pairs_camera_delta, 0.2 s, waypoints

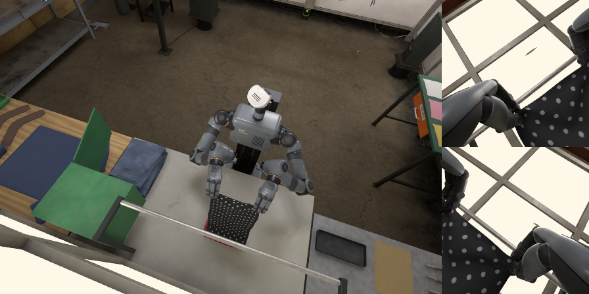R -29 223 1012, -14 97 20, -7 19 -98, 0, tips 14 39 123, 24 49 124, 6 51 126, -13 47 121. L 161 277 983, -37 90 23, 26 -14 95, 0, tips 16 -40 124, 24 -52 125, 6 -50 126, -13 -47 121. Base. Camera 2290, 5 -51 -86

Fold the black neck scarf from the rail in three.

R: position x=+6 y=-10 z=+25 rotation rx=+3.1 ry=+0.6 rz=-0.2 thumb thumb_x=+9 thumb_y=+40 thumb_z=-22 index index_x=-2 index_y=-24 index_z=-14 middle middle_x=+0 middle_y=-15 middle_z=-9 ring ring_x=+0 ring_y=+0 ring_z=+0 | L: position x=+6 y=-10 z=+24 rotation rx=+3.1 ry=+1.3 rz=-0.6 thumb thumb_x=+7 thumb_y=-41 thumb_z=-24 index index_x=-2 index_y=+25 index_z=-13 middle middle_x=+0 middle_y=+15 middle_z=-9 ring ring_x=-1 ring_y=-1 ring_z=+0 | base forward=+0 left=+0 turn_left=+0.0
